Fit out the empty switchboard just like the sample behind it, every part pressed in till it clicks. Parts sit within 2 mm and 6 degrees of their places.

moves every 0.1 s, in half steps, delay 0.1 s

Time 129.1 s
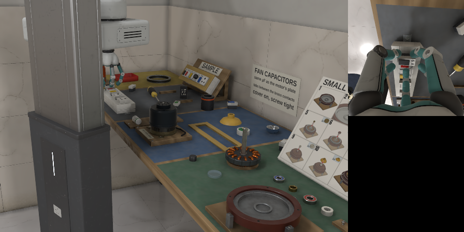C519 R421616707500600501590500456054t500467646i530491646m524534647r482525646l464488646e429466654

R497474517519518504500t500489500i512496500m507510500r493510500l489496500
R496480528522528506500t500489500i512496500m507510500r493509500l488496500
R495484534524534509500t500489500i511496500m507509500r494509500l489496500
R497490531521532510500m504506500l493498500
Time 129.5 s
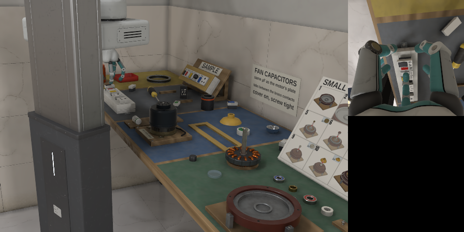C519 R420611712498599515581511443082t500454646i544486646m532545647r473537646l451484646e430461651

R499494525516526507500m502502500r497504500l497499500
R499502515509516504500m500499500l501500500
R499510504503508503500m499498500l502501500
R500518500l503501500
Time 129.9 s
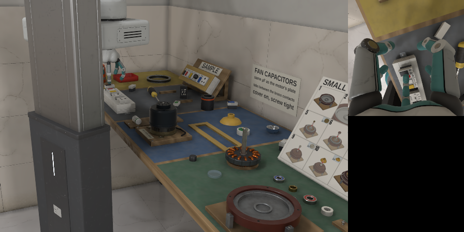C519 R420611717496597525570521431093t500448646i549484646m535548647r470542646l447483646e430461651

R502522498m498498500l503501500
R501526494m498497500l503501500
R500530492m498497500r496504502
R501530494m498497500r495505503
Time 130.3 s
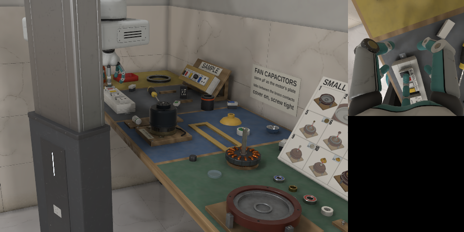C519 R420615717496597524569520431087t500448646i549484646m533546647r474537644l450484646e430464653

R501534496m498497500r493508505
R500534498r490511507
R500534500r488514508
Rm499499500r486516509
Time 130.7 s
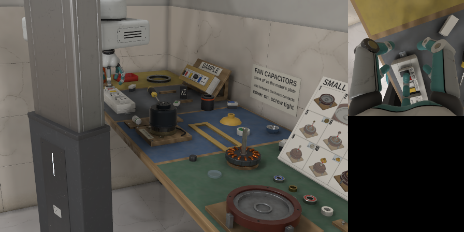C519 R420616716497597522569518430081t500448646i549484646m531543647r477533640l450484646e429466654

Rr484519509
Rr482521509
Rr481522509
hold
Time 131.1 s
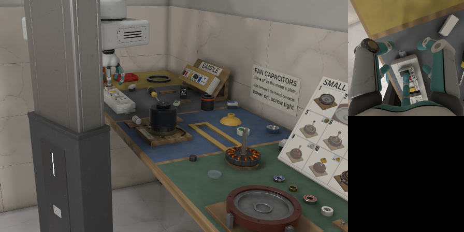C519 R420616716497598522569518430081t500448646i549484646m531543647r477533641l450484646e429466654

R500534498r481522508
R499536494r480523507
R500538490
R499540488r478525507
R499538486
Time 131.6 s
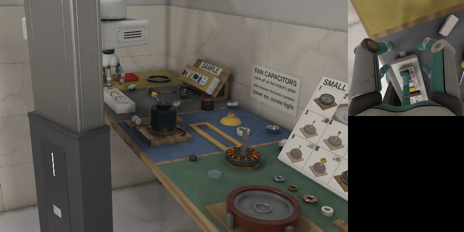C519 R420616715497597522569518430080t500448646i549484646m531543647r477532642l450484646e429466654

R499532488r478526506
R499532488r476527505
R500532490r475529505
Rr474530504
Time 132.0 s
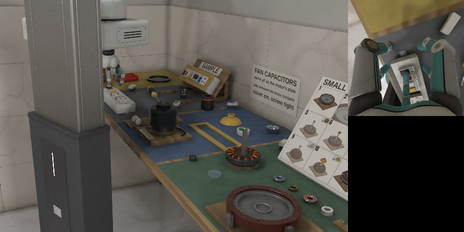C519 R420617715497597523569519430080t500448646i549484646m531543647r478532642l450484646e429466654

Rr473531504
R500530490r472532503
R500520490r471533503
R500506490506500501500r470533502
R501478487508500500500r470533501
R503452483513500501500r472532499
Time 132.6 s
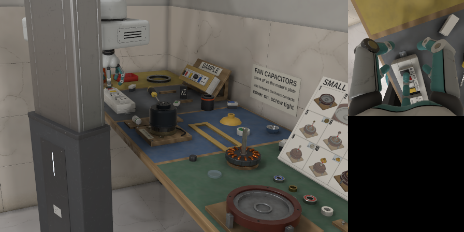C519 R420617715496597524569520431082t500448646i549484646m531543647r476534644l450484646e429465653

R511450485523498503500r487516498
R524462489533496503500r512488501
R547484482540494497500r519479502
R570496475543492491500t500502500i499501500m499499500r504500501l501500500
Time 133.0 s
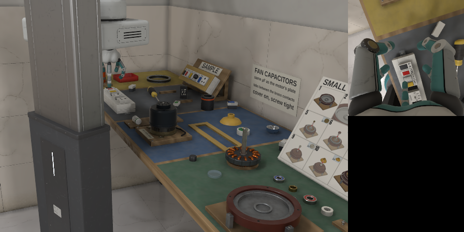C519 R422607713495592539570531436107t500448646i549484646m531543647r451563646l450484646e431456648

R590500464535492484500t500505500i495502500m497496500r498505500l505502500
R605500457524492480500t500508500i492503500m495493500r497506499l508503500
R613498453511492477500t500510500i490503500m493491500r503497499l511503500
R614500449503494475500t500511500i489504500m493490500r506493500l511504500
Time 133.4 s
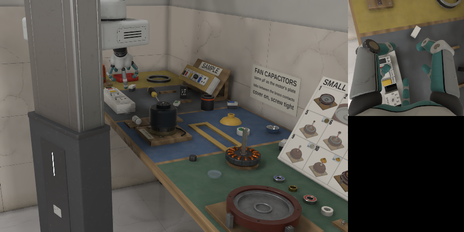C519 R442607707500580561577538449096t500452647i546485646m529540647r458558647l454485646e442456649

R613500445498496474500t500505500i496501500m497496500r506491500l504501500
R612500441496498474500t500505500i496501500m497496500r507490500l504501500
R611498437495498475500i497501500r507490500l503501500
R612498433493498475500r507490500
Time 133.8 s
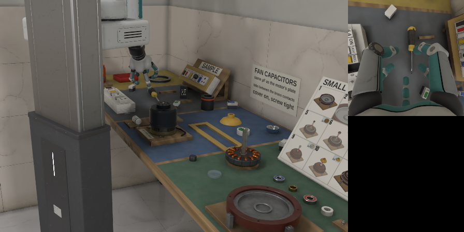C519 R467607695513578561585523453076t500461647i538488646m523532647r465549647l462488646e457456647

R610498429491500475500r507491500
R607500426491500475500r507490500
R606500422489500476500m500499500r507490500
R606498420487502476500t500501500i498501500m499498500r501499500l502500500
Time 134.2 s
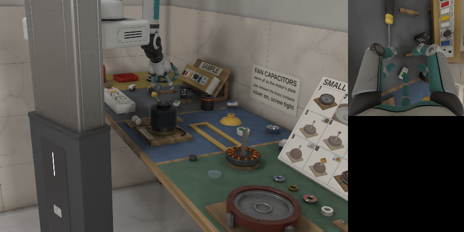C519 R489606682525579557588506453066t500463646i535489646m522530647r472539647l465489646e474456641

R603498417487502478500t500505499i494502498m496494498r502498499l507502498
R598498413485502479500t500499500i501500500m499500500r501498500l500500501
R597500410483504479500t500499500m501501500r503496500l498500500
R594500406482504481500l496499501
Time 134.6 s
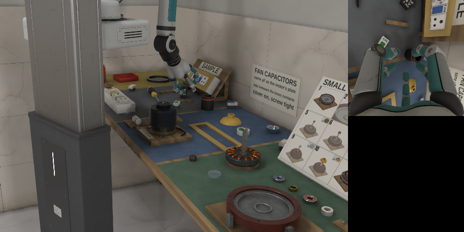C519 R516607661540578548587484454056t500466646i531490645m520527646r476534646l469490646e490456630

R592498405480502482500r502497500
R590498403478502484500
R587498399479502486500
R582498396479500486500
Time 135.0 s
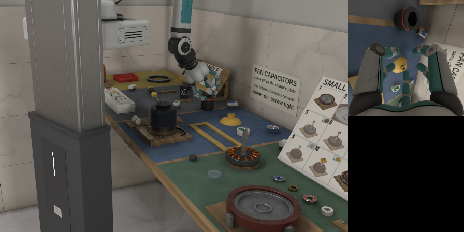C519 R537607640551579535583466456057t500464646i535489646m522529646r478530646l465489647e503456616

R580498395477500487500
R575500394475500489500
R571500393476500491500
R569498391476498493500
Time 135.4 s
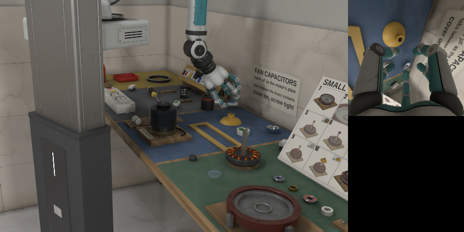C519 R555607616558578522580451464057t500464646i535489646m522529646r479530646l465489647e511456600

R564498390474498493500
R560498387474498493500
R556498388474496495500
R554498388475494497500
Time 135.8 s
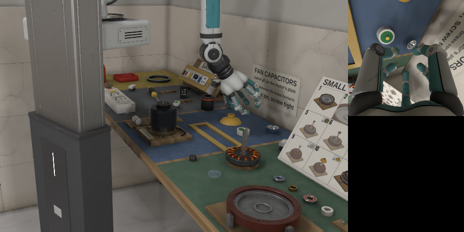C519 R570607591562578509578442476057t500464646i535489646m522529646r479530646l465489647e516457584

R546498392475494499500
R539498397476494501500
R531498416480494502500
R521498438487496505500
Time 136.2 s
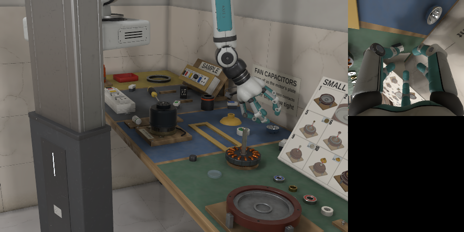C519 R581607567562579497578438492057t500464646i535489646m522529646r479530646l465489647e517459570

R511498465493498514500
R505496485498498519500
R501496496499500513500
hold
